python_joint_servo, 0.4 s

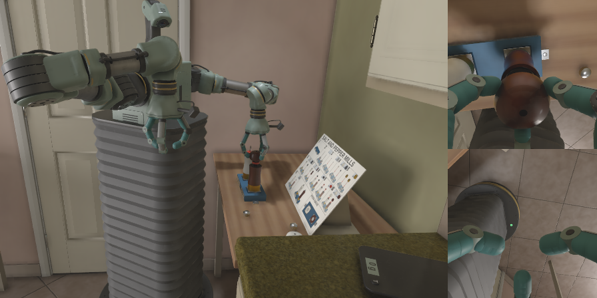R joints 127 74 -104 136 -109 121 -34, 302 -330 326, 0 0 -100, -57 -82 0, 38, tips 0 -27 133, 23 13 133, -24 14 133. L joints 77 40 -79 128 -139 118 11, 398 146 182, 6 -4 -100, 82 -57 7, 48, tips 0 32 146, 28 -16 146, -28 -16 146. Torso joints 438. Base. Camera 764 -981 605, -39 86 -33, 90 42 4
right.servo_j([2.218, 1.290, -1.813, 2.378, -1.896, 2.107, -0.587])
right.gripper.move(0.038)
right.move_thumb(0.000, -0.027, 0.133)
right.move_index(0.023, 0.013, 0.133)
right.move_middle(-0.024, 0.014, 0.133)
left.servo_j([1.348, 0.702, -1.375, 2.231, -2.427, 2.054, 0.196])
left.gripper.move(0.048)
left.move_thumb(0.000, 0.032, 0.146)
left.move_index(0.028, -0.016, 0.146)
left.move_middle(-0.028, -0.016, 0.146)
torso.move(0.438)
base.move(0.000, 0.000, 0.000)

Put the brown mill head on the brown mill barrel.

right.gripper.move(0.037)
right.move_thumb(0.000, -0.027, 0.132)
right.move_middle(-0.023, 0.013, 0.133)
left.servo_j([1.324, 0.701, -1.388, 2.228, -2.449, 2.034, 0.202])
left.gripper.move(0.034)
left.move_thumb(0.000, 0.019, 0.142)
left.move_index(0.012, -0.007, 0.140)
left.move_middle(-0.013, -0.008, 0.140)
